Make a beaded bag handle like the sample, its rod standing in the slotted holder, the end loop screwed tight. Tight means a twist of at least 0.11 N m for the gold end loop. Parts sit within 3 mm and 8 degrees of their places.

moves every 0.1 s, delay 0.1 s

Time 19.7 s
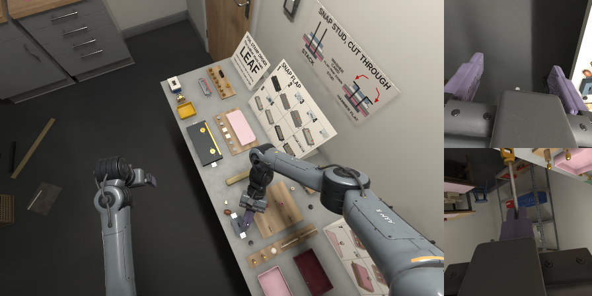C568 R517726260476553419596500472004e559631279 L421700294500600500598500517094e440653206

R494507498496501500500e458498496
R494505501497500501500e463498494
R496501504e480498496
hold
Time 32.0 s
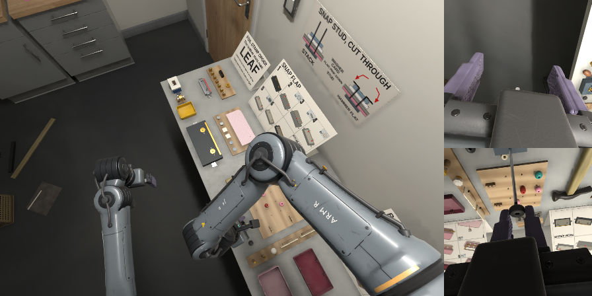C568 R517715263541588523450500587021e522605288 L421700294500600500598500517094e440653206

R500515500
R500522500e504518492
R499529500e511527489
R500534500e515532485
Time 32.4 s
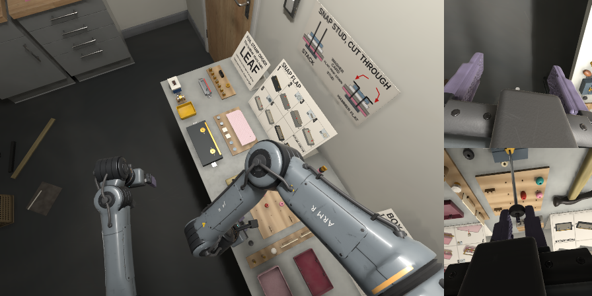C568 R517723263541588523450500587021e525613284 L421700294500600500598500517094e440653206

R500536499e515533482
R500536499e514531480
R500535500e512528479
R499534500500500501519e510525478
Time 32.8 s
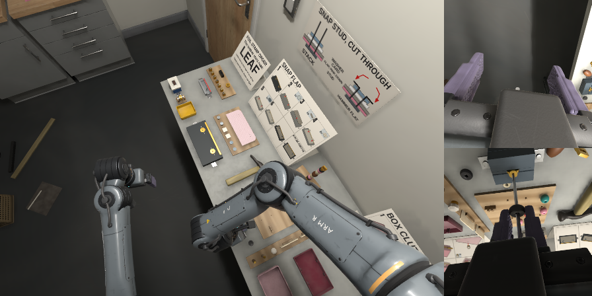C568 R517739263541588523450500587021e530627275 L421700294500600500598500517094e440653206

R499528500e508520481
R500520500e506514486
R500511500e503507492
Re501502498
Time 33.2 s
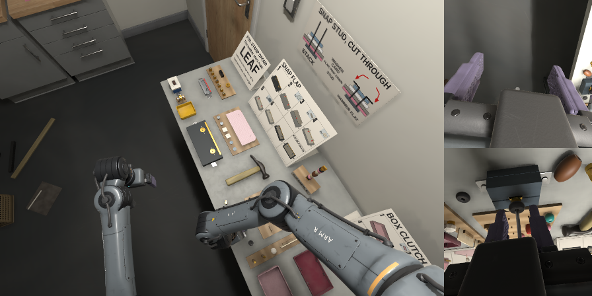C568 R517750263541588523451500587040e533633268 L421700294500600500598500517094e440653206

hold
hold
hold
hold
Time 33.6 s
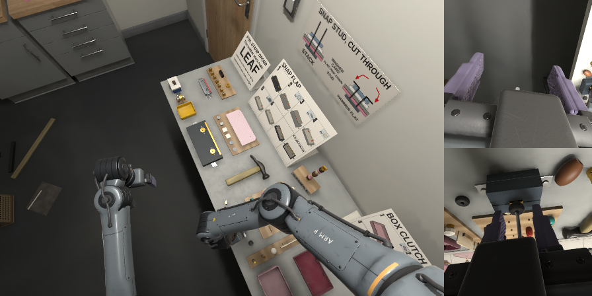C568 R517750263541588523450500587040e533633268 L421700294500600500598500517094e440653206

R500487500e509500507
R500472500e515496514
R501461501
R498453501e500479525
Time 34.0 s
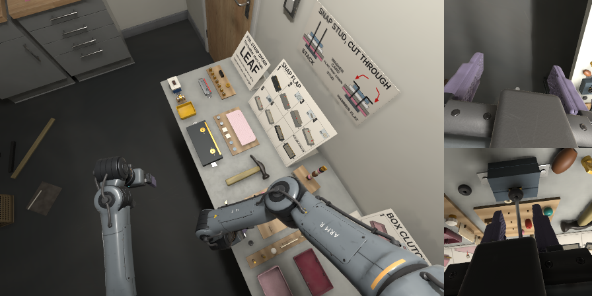C568 R517740263540589523450500587040e538631274 L421700294500600500598500517094e440653206

R498450501e481461532
R500449501e471450532
R504449503e475449527
R509453507500499498500e483451523
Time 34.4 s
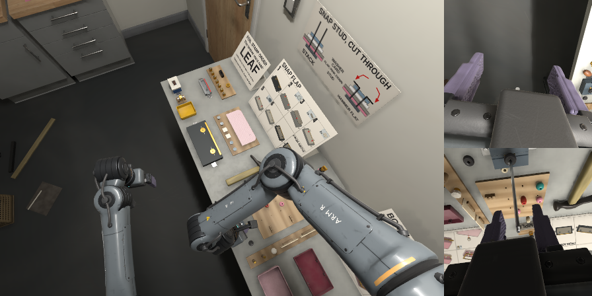C568 R516717263540589524450499587040e529612287 L421700294500600500598500517094e440653206

R519470520500497498500e499460522
R528491532500495499500e517475520
R531511535500493499500e527492515
R528524533500490500500e529504509
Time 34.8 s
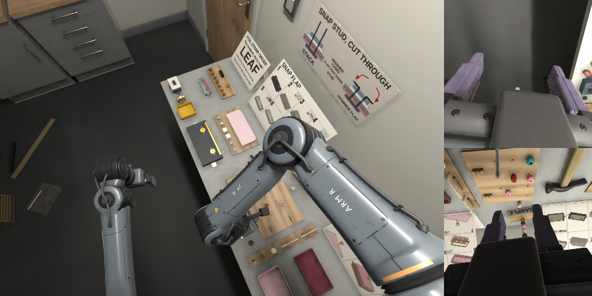C568 R528714277538588528442500581040e534600296 L421700294500600500598500517094e440653206

R525531530500489500500e532513504
R524533529500489500500e540520501
R524535528500489500500e545522498
R524535527500489501500e544520495
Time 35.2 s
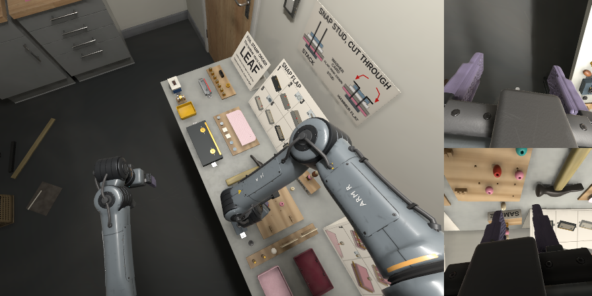C568 R539729290533588533429500570040e551608296 L421700294500600500598500517094e440653206

R520537524500488501500e538520491
R515539519500489501500e529522488
R509534512500491501500e518519488
R505524507500494501500e510514490
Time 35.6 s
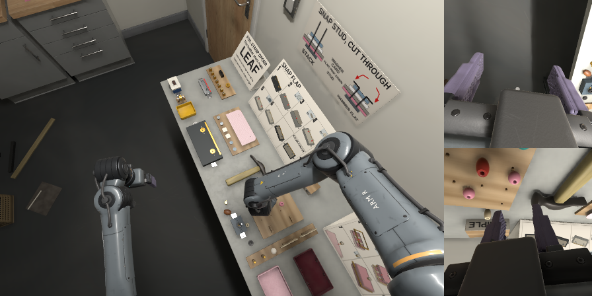C568 R545743297529588538420500560040e563617291 L421700294500600500598500517094e440653206

R501512503500497501500e504507494
R499504500e501502498
hold
hold
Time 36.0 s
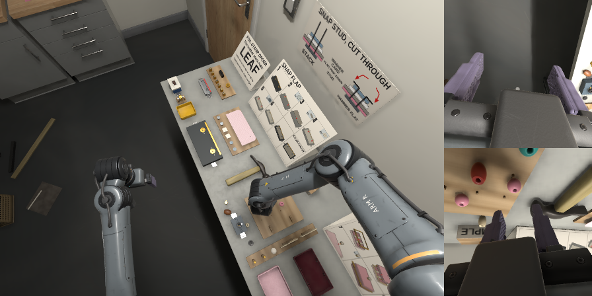C568 R546746298527588538418500558040e565619290 L421700294500600500598500517094e440653206

hold
hold
R500509500e502508494
R500518499e502516488
R500522498e501518485
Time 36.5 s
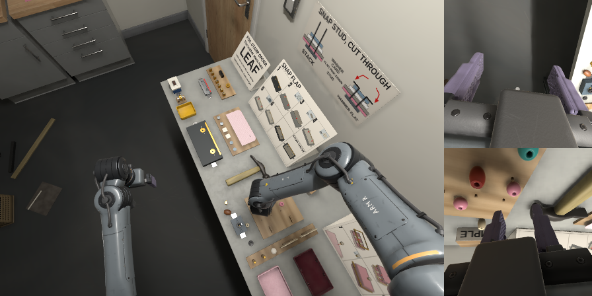C568 R546750298527588538418500558040e565623287 L421700294500600500598500517094e440653206

R499522500e500518485
R499518500e500514487
R500512499e500509491
R500506500e500504495
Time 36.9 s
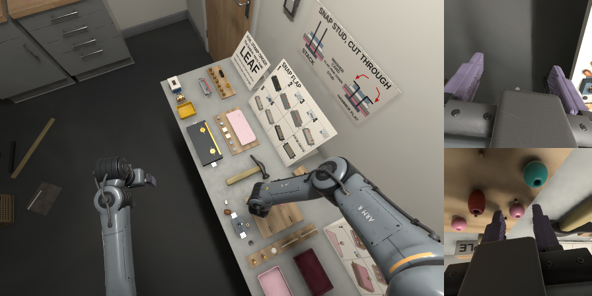C568 R546759298527588538418500558040e565629281 L421700294500600500598500517094e440653206

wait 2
R500500500500500500460
hold
Re504502498
hold
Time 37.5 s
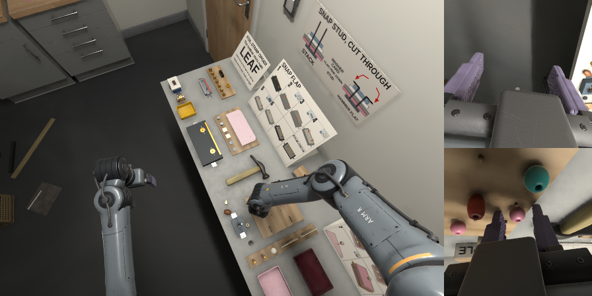C568 R545759298527588538418500558025e566630281 L421700294500600500598500517094e440653206

hold
hold
hold
hold
R500488500500495500500e514493506
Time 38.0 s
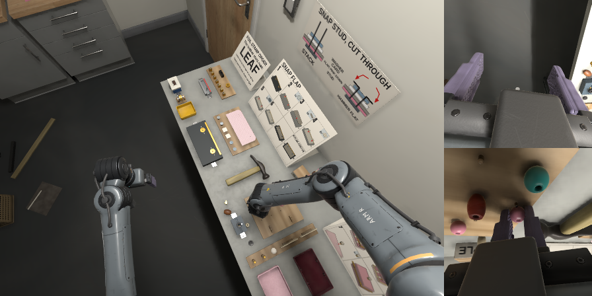C568 R545759298527588538418500558020e566630281 L421700294500600500598500517094e440653206

R500474499500490500500e529485511
R499465497500486500500e536480512
R494460493500483500500e537479510
R487461485500481500500e528480509
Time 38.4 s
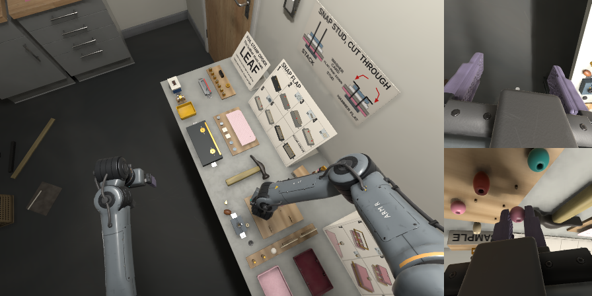C568 R544744296519588543408500540020e581622285 L421700294500600500598500517094e440653206

R483465478501481500500
R480467473501482500500
R479467472500482500500
R480467472500481500500
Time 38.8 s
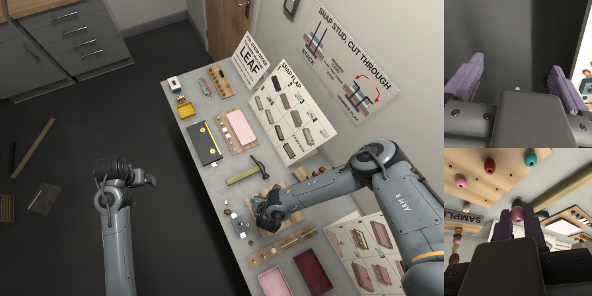C568 R537731287507588547401500516020e583614291 L421700294500600500598500517094e440653206

R480468472500481500500
R479468472500481500500
R478469471500482500500
R476476466500483500500
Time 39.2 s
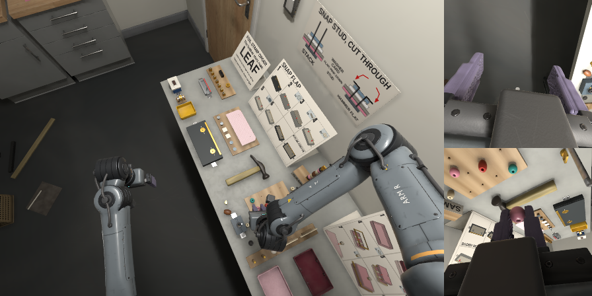C568 R527714273492588547401499484020e577608296 L421700294500600500598500517094e440653206

R474485462500484499500
R477494467500489500500
R484500477500494500500
R491501488500497500500
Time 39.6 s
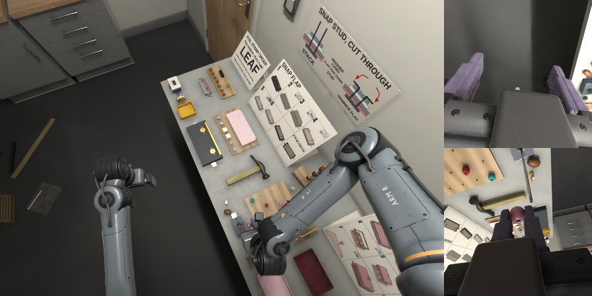C568 R518710260485588545405500468020e572615293 L421700294500600500598500517094e440653206

hold
hold
hold
R495502508e494497504
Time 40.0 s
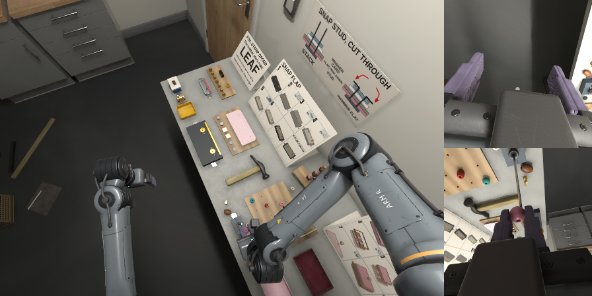C568 R517711258484588545406500466020e571615292 L421700294500600500598500517094e440653206

R491503516
R492504516
R497505509
R498505504
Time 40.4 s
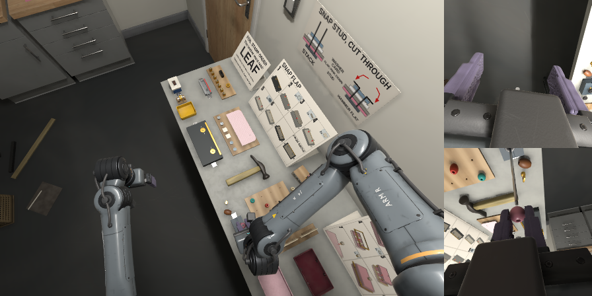C568 R514712263484588544406500466020e568613294 L421700294500600500598500517094e440653206

R499506501
R500508500
R500510500
R500518500
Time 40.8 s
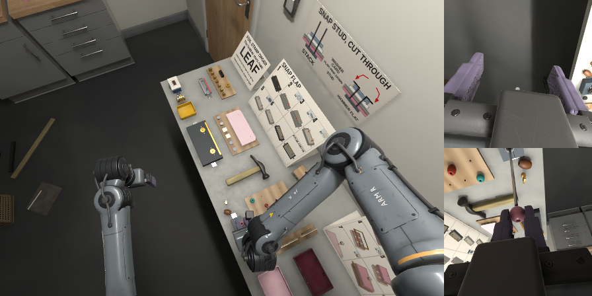C568 R514716264484588545406500466020e564613294 L421700294500600500598500517094e440653206

R500527500
R500536499e495514491
R501541499e517526482
R503543499e516528479
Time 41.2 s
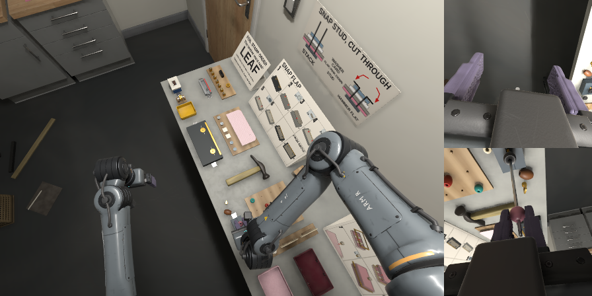C568 R514729264485588545406501467020e563620289 L421700294500600500598500517094e440653206

R500541500500499501520e505525479
R499534500e500520482
R501526499e498515486
R501514499
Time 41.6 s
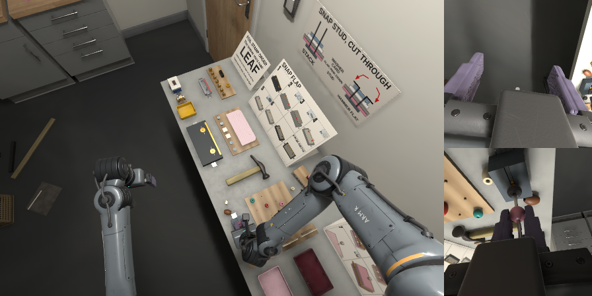C568 R514746264484588545406500466030e563629281 L421700294500600500598500517094e440653206

hold
R500500501
hold
R500500500
hold
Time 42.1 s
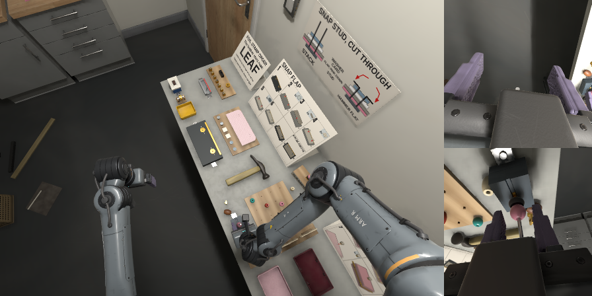C568 R514748264484588545406500466040e563630281 L421700294500600500598500517094e440653206

hold
R500487500e512496503
R500472500e524492506
R501460501e527486510
R500452500
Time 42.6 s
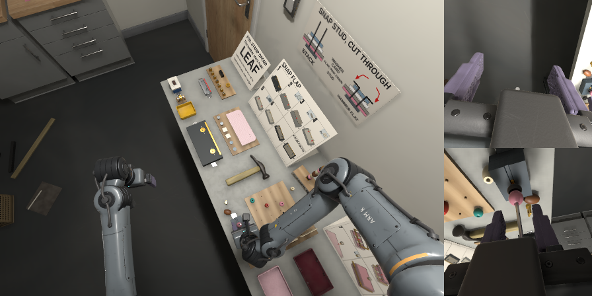C568 R514737263484588544406500466040e571626283 L421700294500600500598500517094e440653206

R500449501500500500500
R501449502
R508453505500502500500
R517461510500505500500
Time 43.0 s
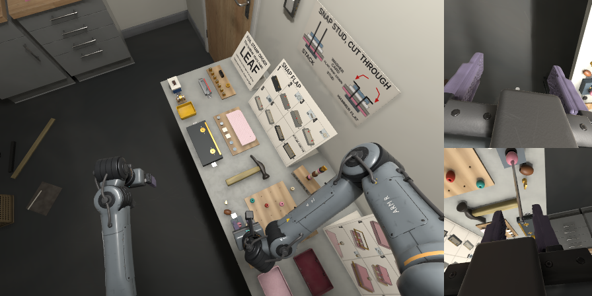C568 R515715264484588544406500467040e583617288 L421700294500600500598500517094e440653206

R529478517500510500500
R538495523500514500500
R539508524500517500500
R535514521501518500500
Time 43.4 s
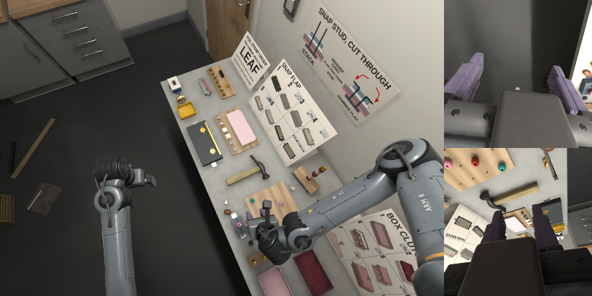C568 R530711274493588546401499487040e598611286 L421700294500600500598500517094e440653206

R531517519500518500500
R530516520500518500500
R533516519500518499500
R531516519500517500500
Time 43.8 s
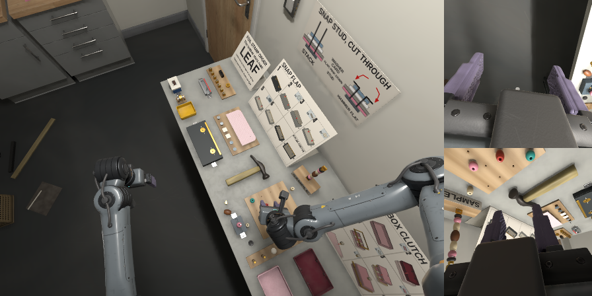C568 R546719283508588546402500518040e610614275 L421700294500600500598500517094e440653206

R531517518500517500500
R531516518500518500500
R531516518500518500500
R531516519501518500500
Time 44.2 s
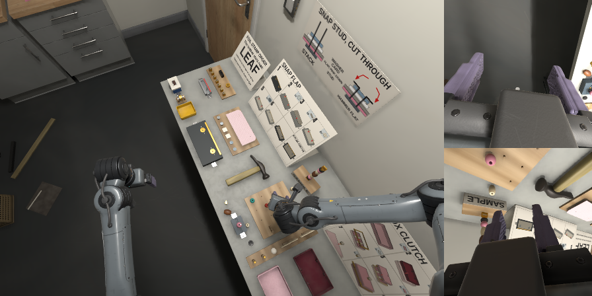C568 R560727292521588542410500544040e616617266 L421700294500600500598500517094e440653206

R531516519501518500500
R531516518500517500500
R531516517500517500500
R529517517500518500500
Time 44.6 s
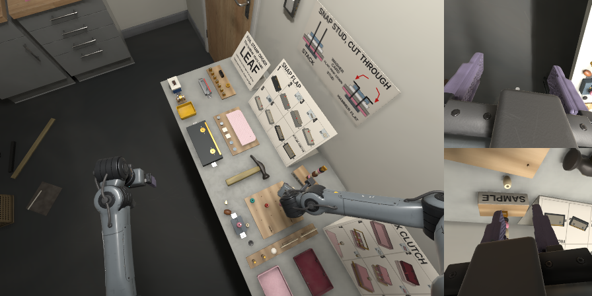C568 R572733299530588536424499564040e616621260 L421700294500600500598500517094e440653206

R522519513500518500500
R515520509500518500500
R510522505500518500500
R506522503500517500500
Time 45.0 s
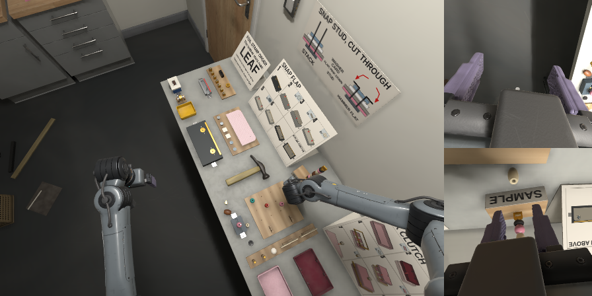C568 R581744303540588525448499585040e610628258 L421700294500600500598500517094e440653206

R503518502500513500500
R502512501500509500500
R502506501
R501502501500501500500
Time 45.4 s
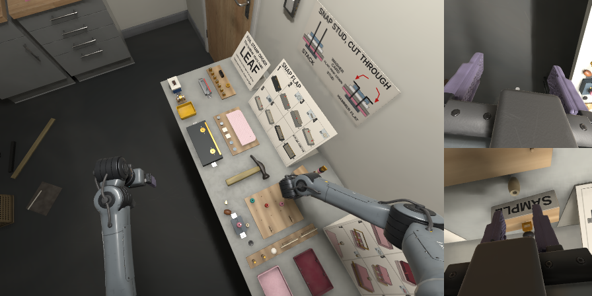C568 R582748304542588520458500591040e604633257 L421700294500600500598500517094e440653206

hold
hold
R500508500
R500518500
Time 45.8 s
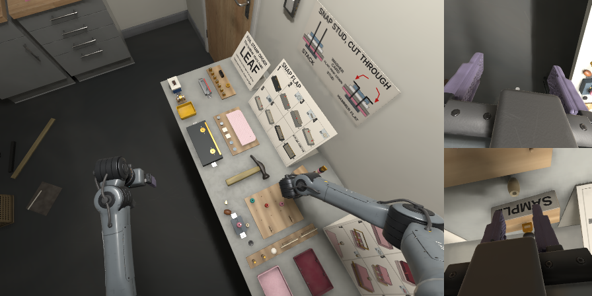C568 R582750304542588520458500591040e603634257 L421700294500600500598500517094e440653206

R499522500
R499521499
R500517499
R500512500
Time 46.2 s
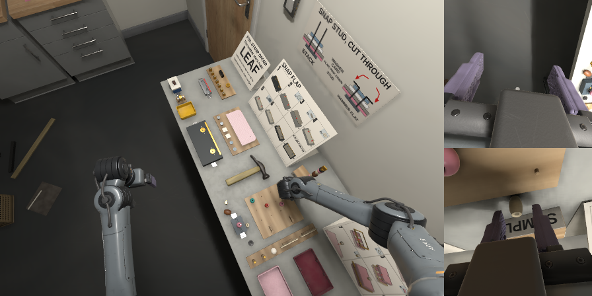C568 R582759304542588520458500591040e596637258 L421700294500600500598500517094e440653206

R500506500
hold
hold
R500500500500500500460
hold
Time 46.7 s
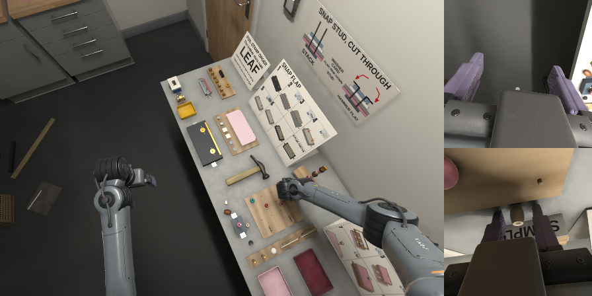C568 R581761304542588520458500591040e595638258 L421700294500600500598500517094e440653206

R500501500
hold
hold
hold
hold
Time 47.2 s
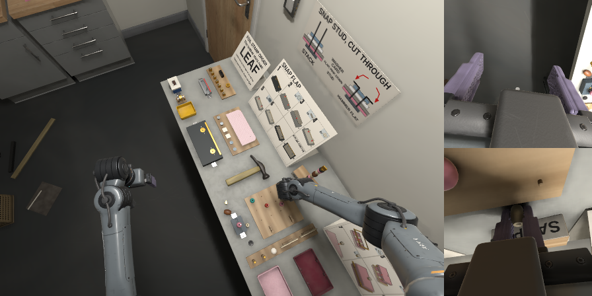C568 R582761304542588520458500591017e594638258 L421700294500600500598500517094e440653206

hold
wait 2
Re500502496
Re501506488
Re501508482
